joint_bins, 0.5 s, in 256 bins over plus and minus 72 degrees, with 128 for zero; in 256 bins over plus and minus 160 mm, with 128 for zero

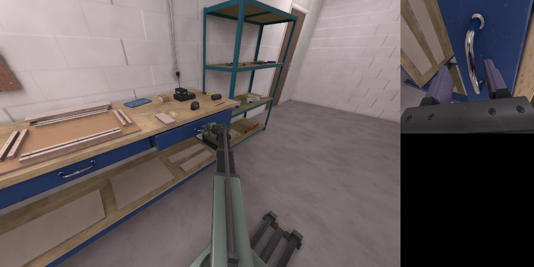R joints 47 137 137 58 -52 21, 675 -495 794, 91 0 -42, 42 0 91, 51. Torso joints 400. Base. Camera 24 112 1304, 65 -55 -52, -65 -76 0

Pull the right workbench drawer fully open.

126 131 131 127 130 130 30 128 128 128 128
